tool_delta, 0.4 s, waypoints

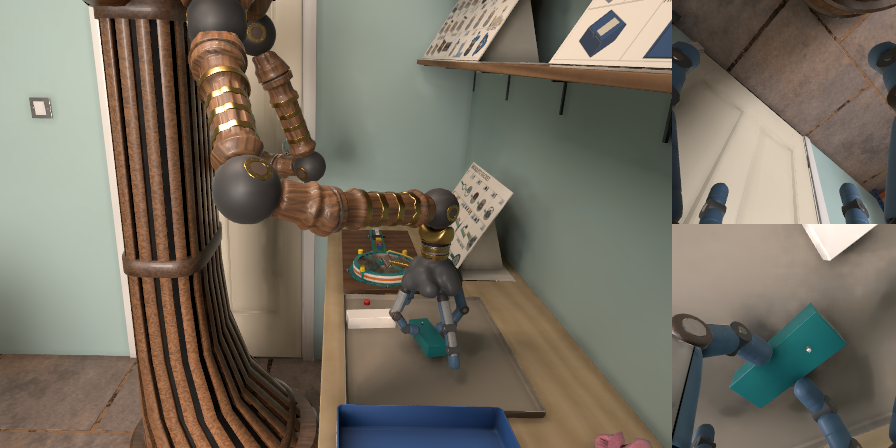R 213 572 993, 0 100 0, 98 0 22, 37, tips 0 -29 163, 137 0 165, 0 28 163, -133 0 168. L -441 610 1896, 0 100 0, -1 0 -100, 195, tips 0 110 179, 110 0 179, 0 -110 179, -110 0 179. Base. Camera 611, 1 31 95, 100 -2 0

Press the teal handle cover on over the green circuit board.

R500498488500500500485t500501499i495500503m500498499r500500500 L500500500500500500500 B500500500
